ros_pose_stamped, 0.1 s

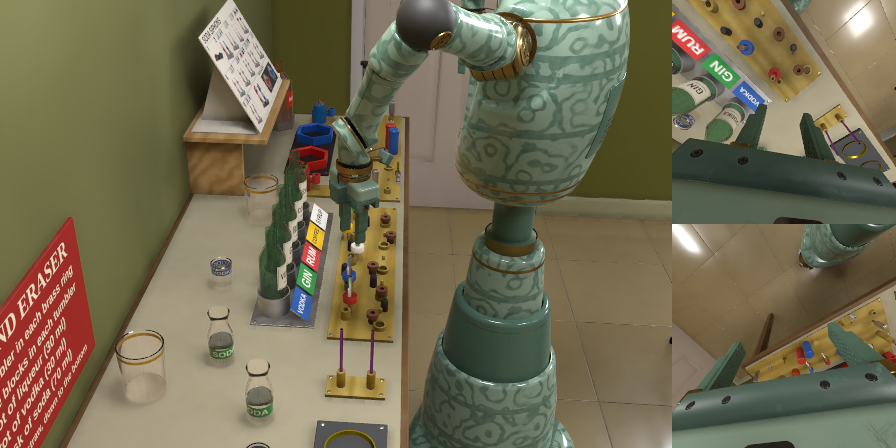R 255 -417 293, -1 1 -100, -1 100 1, 110. L 227 455 218, 1 0 -100, -82 58 -1, 45. Base. Camera -301 1708 1011, 36 -79 -50, -91 -41 1
right_pose: {position: {x: 0.2551, y: -0.4173, z: 0.2931}, orientation: {x: 0.003, y: -1.000, z: -0.003, w: 0.004}}
right_gripper: {position: 0.1100}
left_pose: {position: {x: 0.2266, y: 0.4553, z: 0.2183}, orientation: {x: -0.459, y: 0.888, z: -0.002, w: 0.003}}
left_gripper: {position: 0.0452}
base: {forward: 0.0000, left: 0.0000, turn_left: 0.000}

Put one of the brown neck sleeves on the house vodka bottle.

right_pose: {position: {x: 0.2555, y: -0.4170, z: 0.2931}, orientation: {x: 0.003, y: -1.000, z: -0.002, w: 0.005}}
left_pose: {position: {x: 0.1982, y: 0.4571, z: 0.1778}, orientation: {x: -0.422, y: 0.906, z: -0.001, w: 0.002}}
left_gripper: {position: 0.0437}
base: {forward: -0.0001, left: -0.0001, turn_left: 0.000}
